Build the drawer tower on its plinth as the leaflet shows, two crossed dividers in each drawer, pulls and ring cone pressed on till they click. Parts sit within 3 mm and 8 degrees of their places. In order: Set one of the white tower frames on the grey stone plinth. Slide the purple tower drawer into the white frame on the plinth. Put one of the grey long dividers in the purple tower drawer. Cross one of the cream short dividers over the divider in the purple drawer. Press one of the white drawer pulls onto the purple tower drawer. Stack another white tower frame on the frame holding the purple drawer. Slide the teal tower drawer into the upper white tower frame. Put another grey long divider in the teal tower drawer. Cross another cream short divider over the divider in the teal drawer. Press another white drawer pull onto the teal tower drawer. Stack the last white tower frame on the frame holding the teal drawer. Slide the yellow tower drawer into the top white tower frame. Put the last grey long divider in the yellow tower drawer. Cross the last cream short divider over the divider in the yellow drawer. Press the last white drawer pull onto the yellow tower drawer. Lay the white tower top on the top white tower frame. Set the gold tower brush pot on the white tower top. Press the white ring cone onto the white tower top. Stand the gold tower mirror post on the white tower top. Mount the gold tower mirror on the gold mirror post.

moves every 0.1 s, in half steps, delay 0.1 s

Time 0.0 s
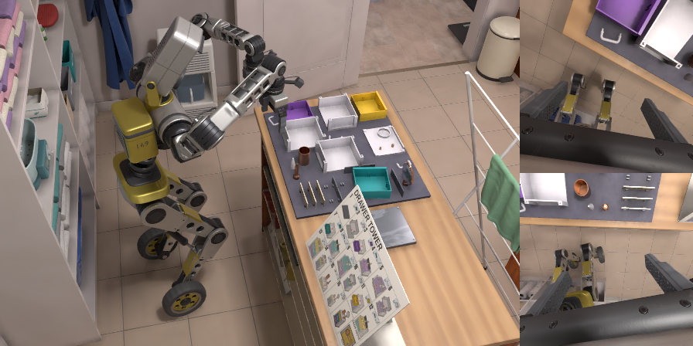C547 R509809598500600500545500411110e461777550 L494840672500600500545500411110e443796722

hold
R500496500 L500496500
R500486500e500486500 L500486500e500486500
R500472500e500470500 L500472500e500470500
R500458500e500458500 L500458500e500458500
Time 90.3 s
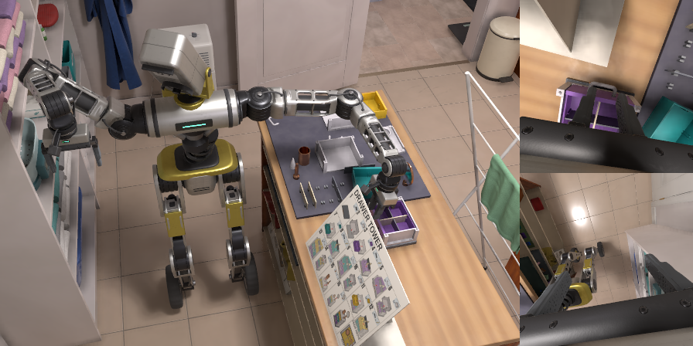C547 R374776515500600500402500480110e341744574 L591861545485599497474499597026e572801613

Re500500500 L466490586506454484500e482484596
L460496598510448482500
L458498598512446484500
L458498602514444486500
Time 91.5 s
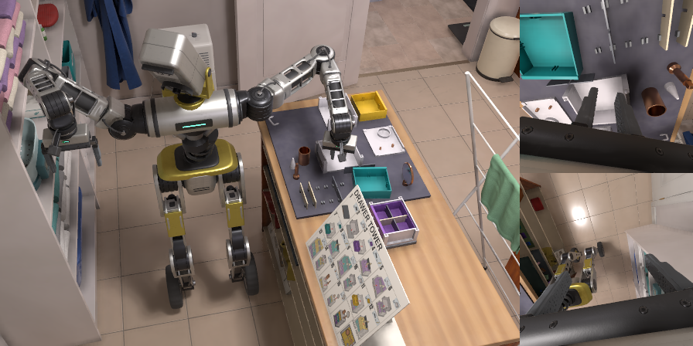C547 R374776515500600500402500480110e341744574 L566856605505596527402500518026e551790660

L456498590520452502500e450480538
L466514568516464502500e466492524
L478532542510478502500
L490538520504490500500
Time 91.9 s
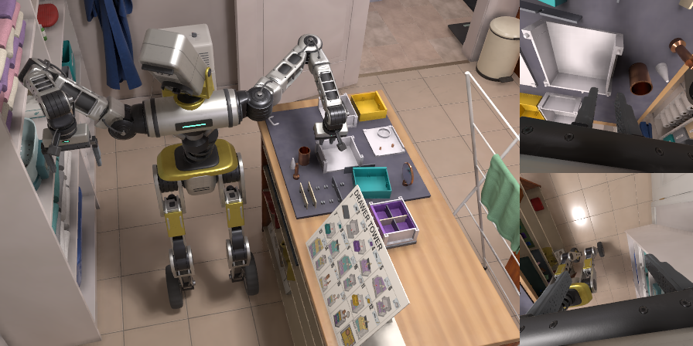C547 R374776515500600500402500480110e341744574 L557856624494592540401500484026e541786668

L498534506502496500500
L500522500
hold
hold
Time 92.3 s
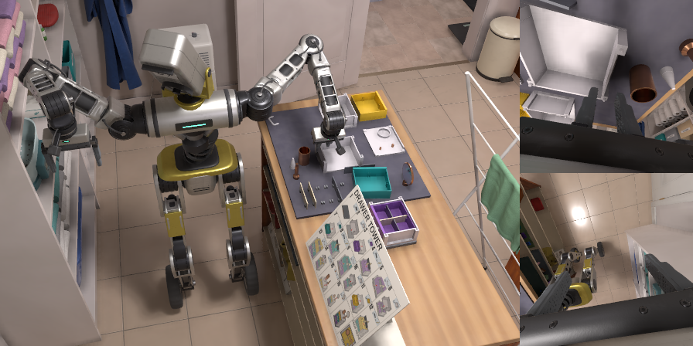C547 R374776515500600500402500480110e341744574 L556863626491591541402500479026e542786667

hold
L502518500
L502538500
L502552500e520516488
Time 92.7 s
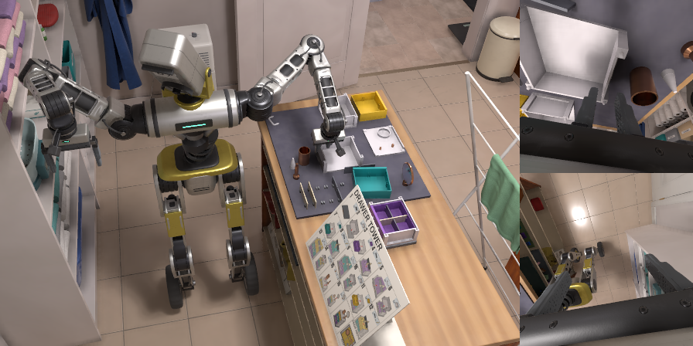C547 R374776515500600500402500480110e341744574 L556866626492591541402500480026e543786667

L502554500e520520488
L500546500
L500532500
L500516498
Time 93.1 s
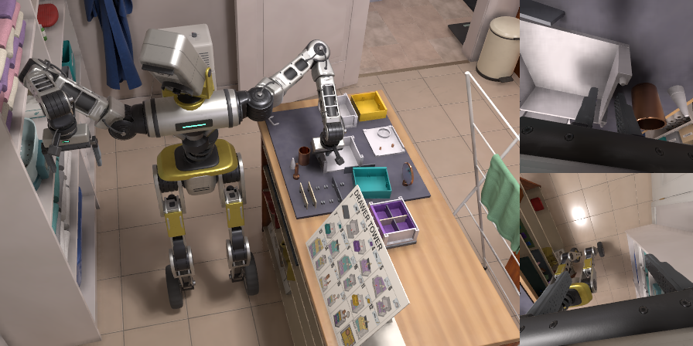C547 R374776515500600500402500480110e341744574 L556876626491591542402500480026e547789664

L500504500
hold
L500500500500500500474
L500500500
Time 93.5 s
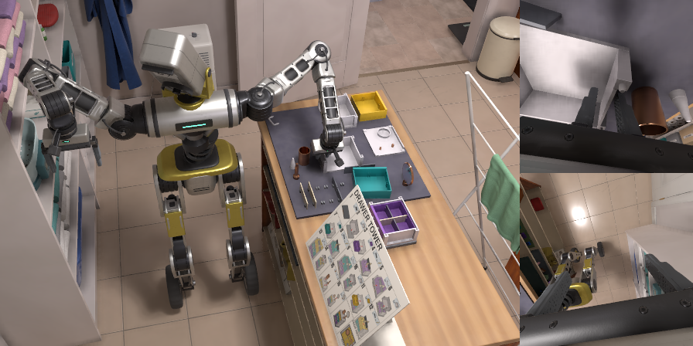C547 R374776515500600500402500480110e341744574 L556877626492591541402500480026e548789663

hold
hold
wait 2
L500480500
L500458498
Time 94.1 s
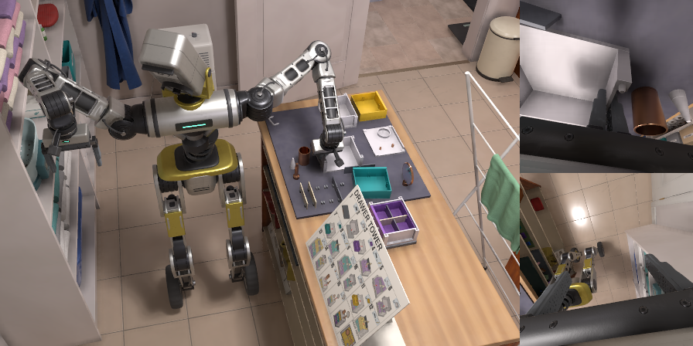C547 R374776515500600500402500480110e341744574 L556878626491591541402500480004e548789663

L504436496500502500500e476486520
L508424492500508500500e478490516
L526432472500522498500e504494494
L544452450502536498500e536502470
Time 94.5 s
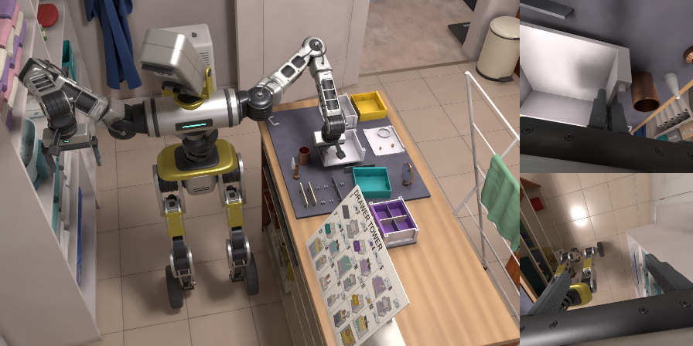C547 R374776515500600500402500480110e341743574 L557865625492591541402499482004e544787667

L560472432502550500500e556510452
L568482422500556500500e558514446
L572486418500560498500e556514440
L572486416500560498500e550514440
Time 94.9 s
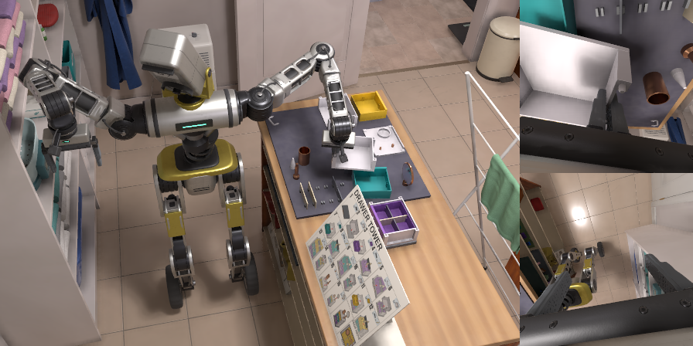C547 R374776515500600500402500480110e341744574 L569858612506591541401499515004e553788658

L572486416498560498500e540514446
L570486414498560498500e534514450
L570486414498560496500e530514450
L570486414498560496500e526514452
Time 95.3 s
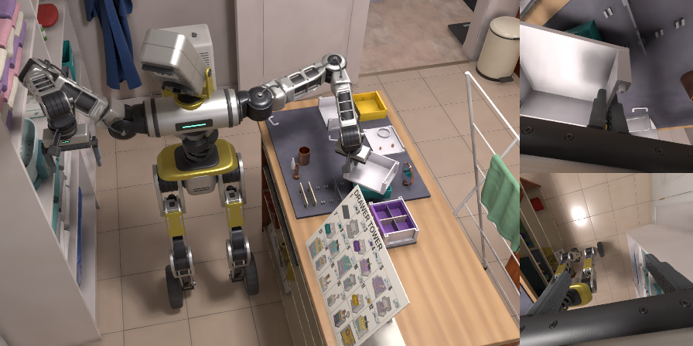C547 R374776515500600500402500480110e341744574 L583855594522591535418499557004e562792646

L572486414498560498500
L570484412498560498500
L566484418498556498500
L558490426498552496500
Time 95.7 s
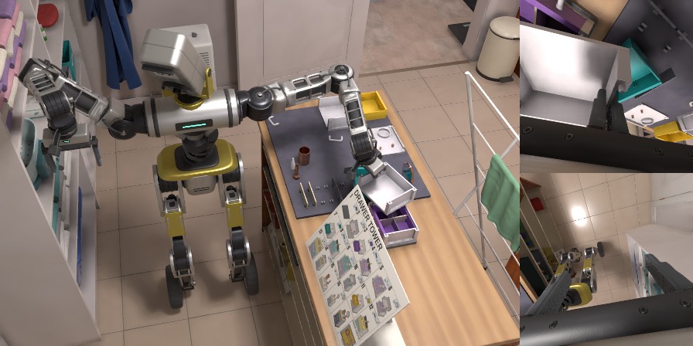C547 R374776515500600500402500480110e341744574 L598853576535591521450499586004e568794635

L544508444498538496500
L528528466498524498500
L514536484
L504534496
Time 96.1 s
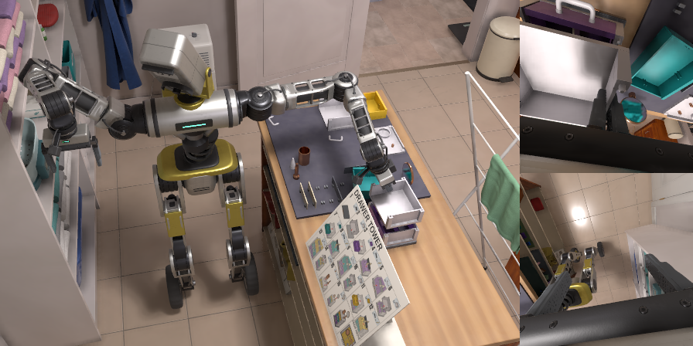C547 R374776515500600500402500480110e341744574 L607855563540591510477499597004e570796628

L500520500
hold
hold
L498498500
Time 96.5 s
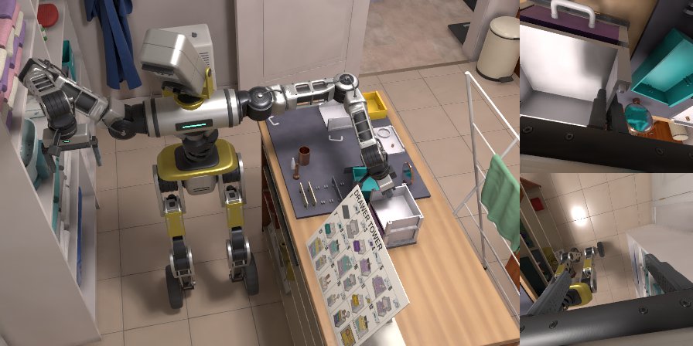C547 R374776515500600500402500480110e341744574 L608859563541591509478500597004e570797627

hold
L500502500498502498500
L500506500
L500510500
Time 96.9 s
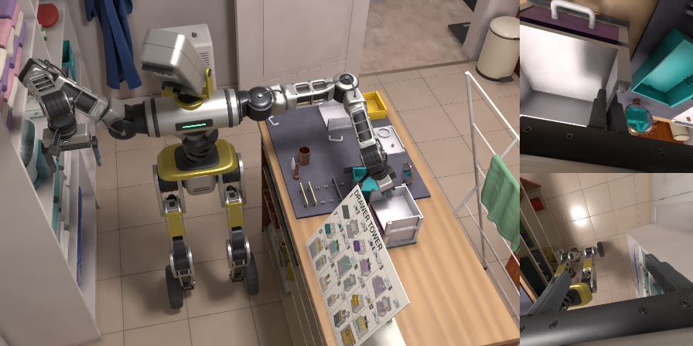C547 R374776515500600500402500480110e341744574 L608860563541591509478501598004e570797627

L500510500
L500508500
L498506500
hold
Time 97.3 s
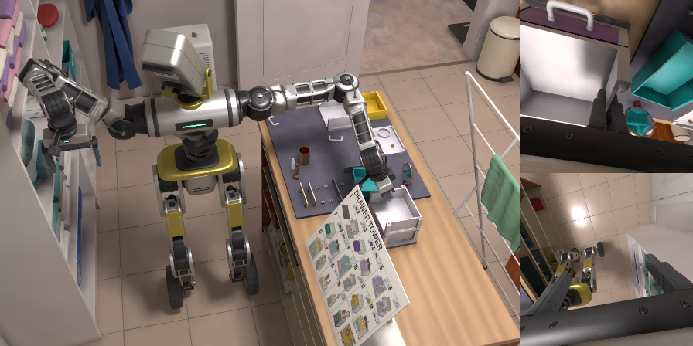C547 R374776515500600500402500480110e341744574 L608862563541591509478501598004e570797627

hold
hold
L500500500500500500514
hold
hold
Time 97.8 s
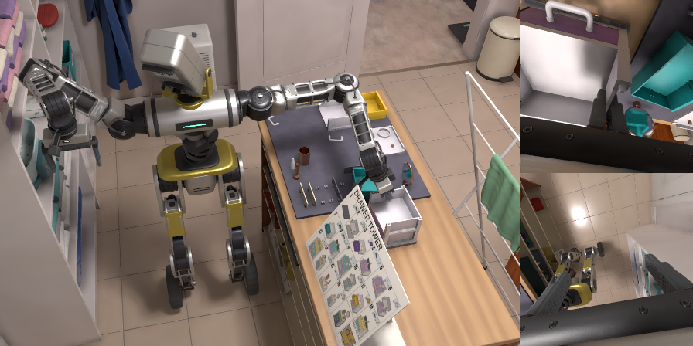C547 R374776515500600500402500480110e341744574 L608863563541591509478500598012e570797627

hold
hold
hold
L500480500
L500460500
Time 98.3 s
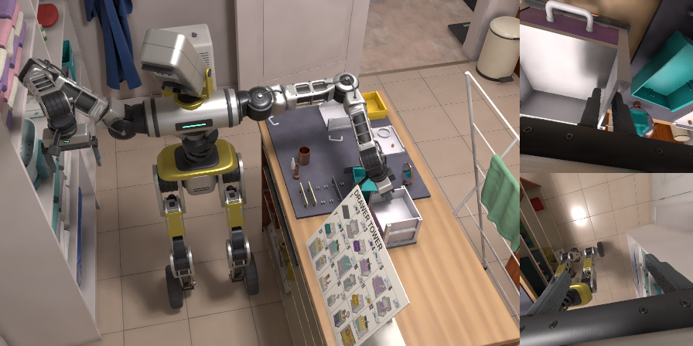C547 R374776515500600500402500480110e341744574 L608862563541591509478500598018e570797627

L500442500
L500436500500500500512
L500434504
L500442510500502504500
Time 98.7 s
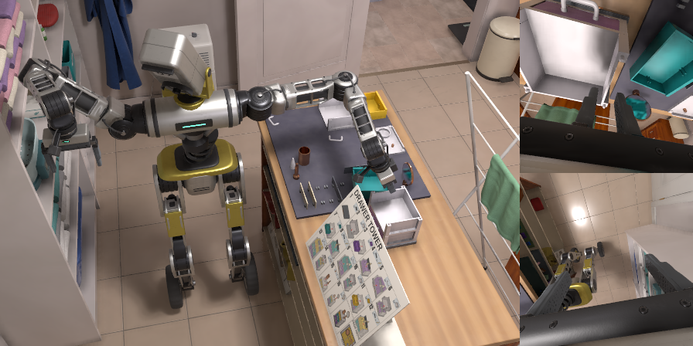C547 R374776515500600500402500480110e341744574 L608850563541591508478501598030e570796629

L498468526498504512500
L498500544496506518500e486496542
L498522562494508526500
L496530574494510532500
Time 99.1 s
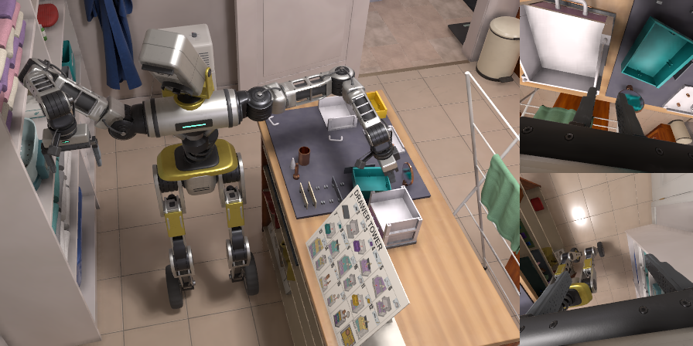C547 R374776515500600500402500480110e341744574 L607845570533594505482501598030e568795634

L496532580496512534500
L496532580496512534500
L496532580496512536500
L494532580496512536500e484508528
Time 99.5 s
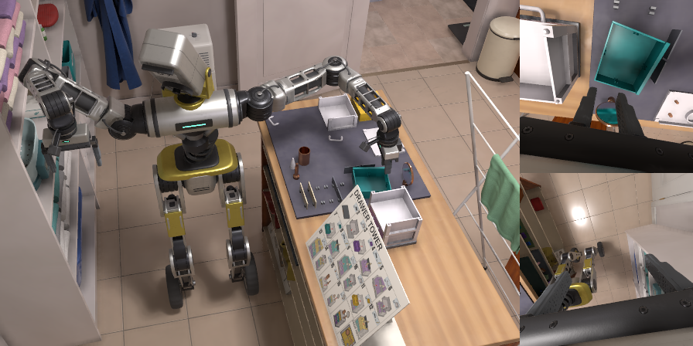C547 R374776515500600500402500480110e341744574 L607852587508600501490500599030e563793645

L494530578498510534500
L496530572498510530500
L498538558500508524500
L498548538500506516500
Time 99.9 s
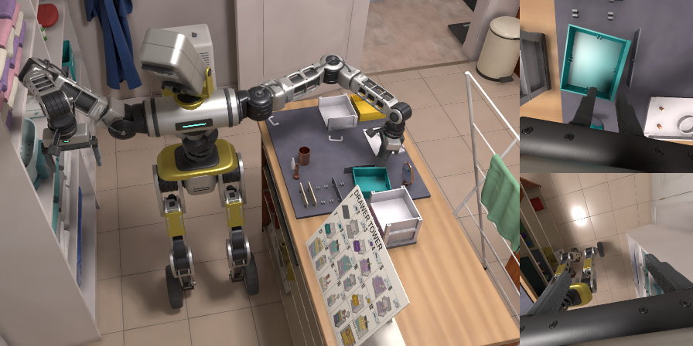C547 R374776515500600500402500480110e340743574 L606859603484599499497501600030e560794650

L498546516
L500538504
L500522500
hold
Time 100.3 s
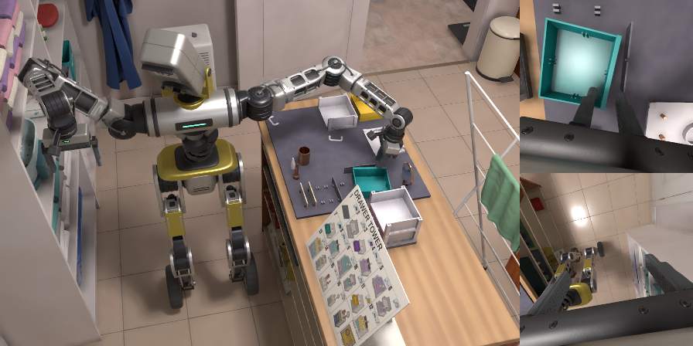C547 R374776515500600500402500480110e340743574 L606868606479598499499500600030e561795648

hold
hold
L502514502
L502528502502500500500
L500538500
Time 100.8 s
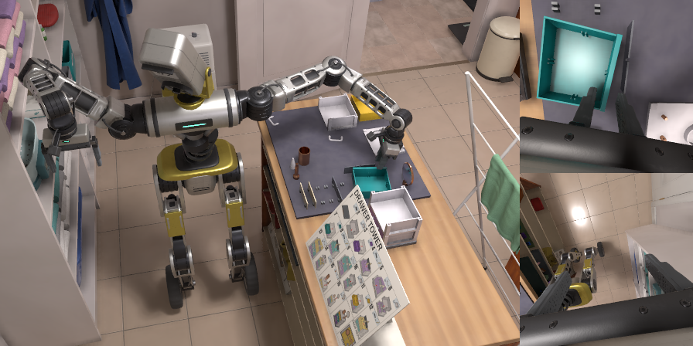C547 R374776515500600500402500480110e340743574 L606869606480598499499500600030e561795648

L500540500
L500534500
L500524500
L500512500
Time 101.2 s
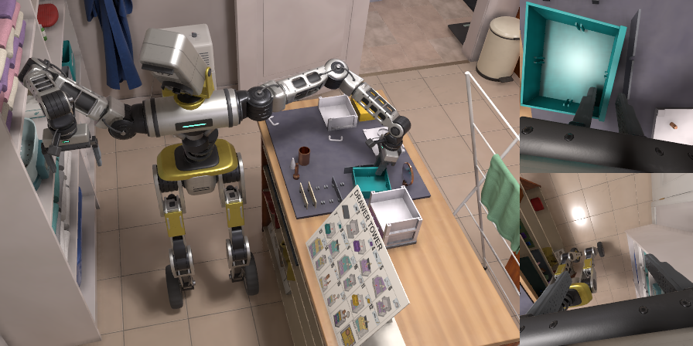C547 R374776515500600500402500480110e340743574 L606877606479598500499499600030e563796645

hold
hold
L500500500500500500470
hold
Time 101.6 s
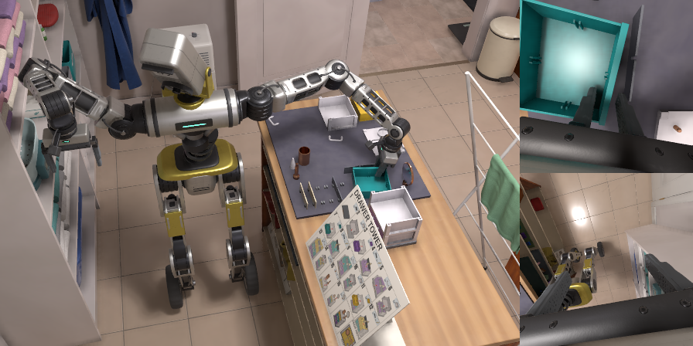C547 R374776515500600500402500480110e340743574 L606879606480598500499500600030e563796645

hold
hold
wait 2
L500480500
L500458500
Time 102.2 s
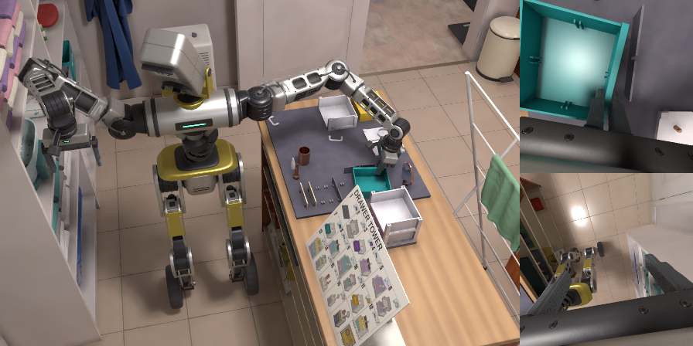C547 R374776515500600500402500480110e340743574 L606879606480598500499500600008e563796645

L500430500
L500410500
L500398498500496502500
L498398492500492502500
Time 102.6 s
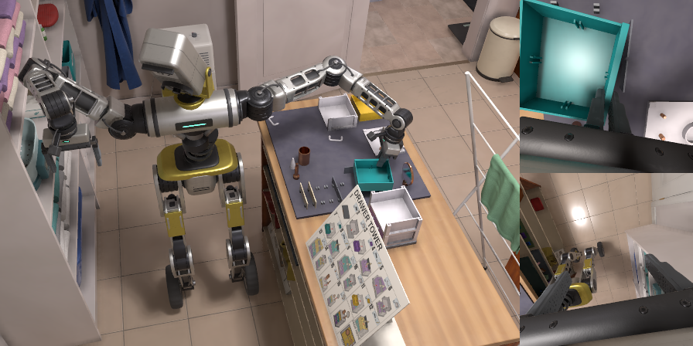C547 R374776515500600500402500480110e340743574 L606865606480598500499499600008e561794648

L492404474500478500500e496494504
L486416456500462500500e500498498
L482442438500446502500e506502490
L480468426498436502500
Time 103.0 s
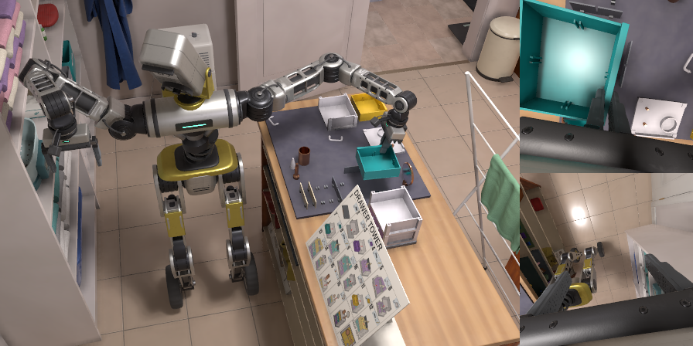C547 R374776515500600500402500480110e341744574 L604845601480598497483499599008e560792649

L478486420498432500500
L478494420500430500500
L478496420500428502500
L478496420500428502500
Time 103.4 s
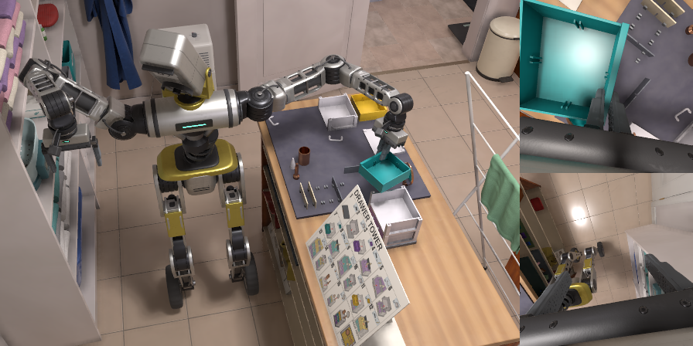C547 R374776515500600500402500480110e341744574 L600840585484598488439500579008e562792646

L478496422500430500500
L478496424498430500500
L480494424498430500500
L482494424500430500500
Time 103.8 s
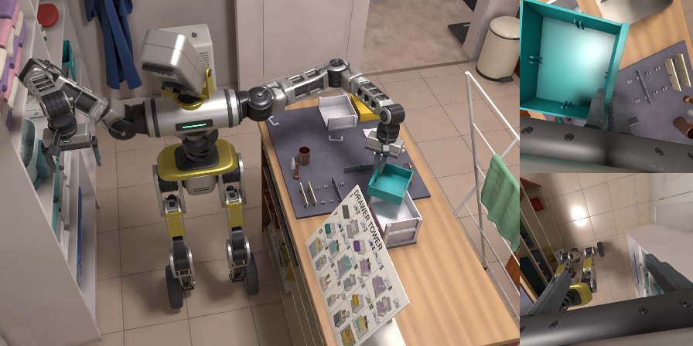C547 R374776515500600500402500480110e341744574 L595840568492598482408499538008e565792641

L482496428500434500500
L482500436498440500500
L488514454498456500500
L492532472498472500500
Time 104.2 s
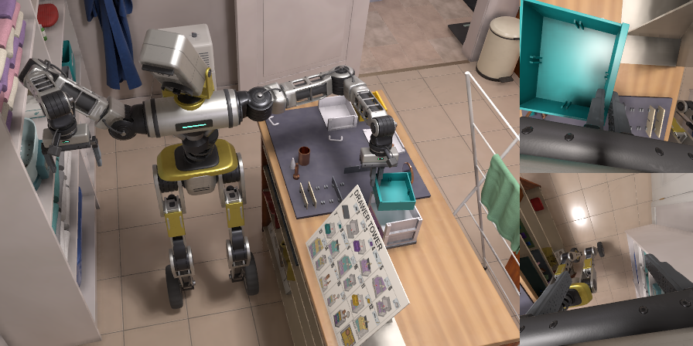C547 R374776515500600500402500480110e341744574 L591839553501598480400499491008e568794632

L496540486500486500500
L498536496
L500520500
hold
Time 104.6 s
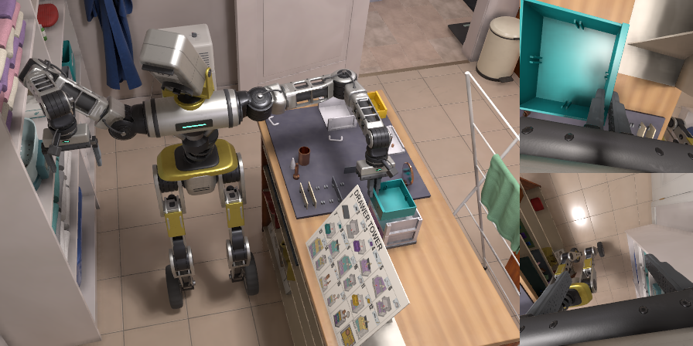C547 R374776515500600500402500480110e341744574 L590847549504598481402499478008e569795630

hold
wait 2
L500500500
L500506500498500498500
L498510500
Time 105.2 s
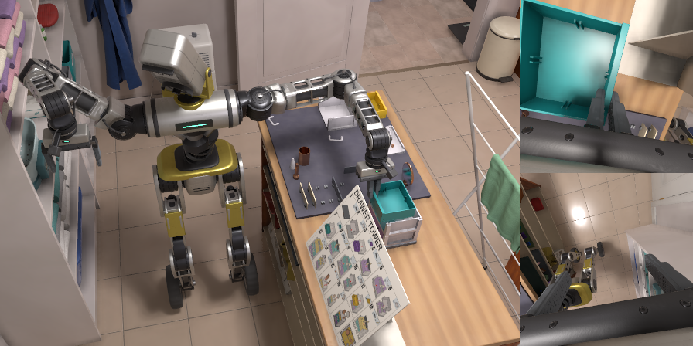C547 R374776515500600500402500480110e341744574 L590848550504598481402499478008e569795630

L498510500
L500510500
L500510500
L500508500
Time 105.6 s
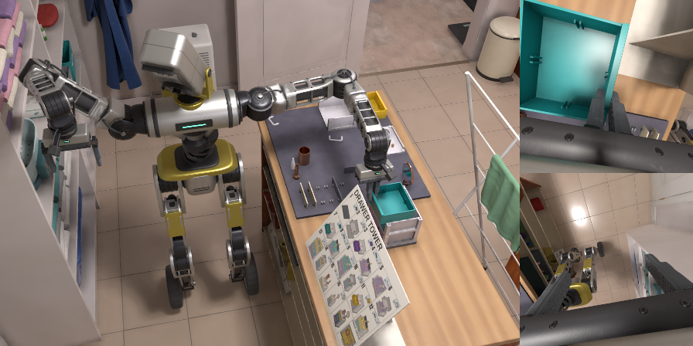C547 R374776515500600500402500480110e341744574 L590850549504598480402500478008e569794630

L500504500
hold
hold
L500516500
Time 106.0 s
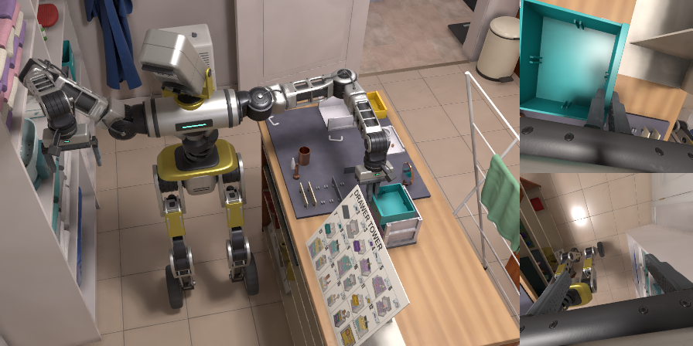C547 R374776515500600500402500480110e341744574 L590851549504598480402500478008e569794630

L500532500
L502542502
L504540502
L512530504
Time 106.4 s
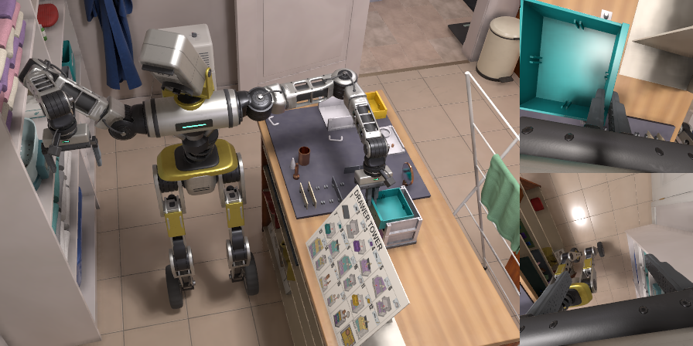C547 R374776515500600500402500480110e341744574 L590858550504598480402500478008e569795630

L522514504
L524504506
L520502506
L512502504
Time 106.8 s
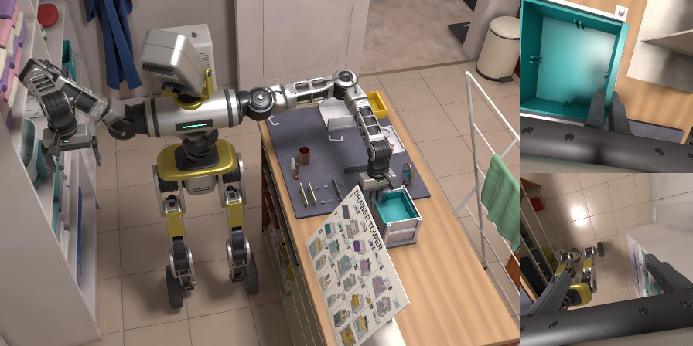C547 R374776515500600500402500480110e341744574 L594861551504598480402500478008e569795629

hold
hold
hold
L500500500500500502512
hold
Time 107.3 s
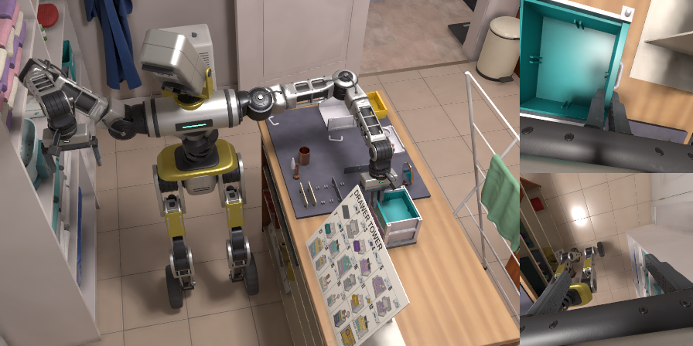C547 R374776515500600500402500480110e341744574 L595862551504598480402500478008e569795629

hold
hold
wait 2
L500480500
L500460500
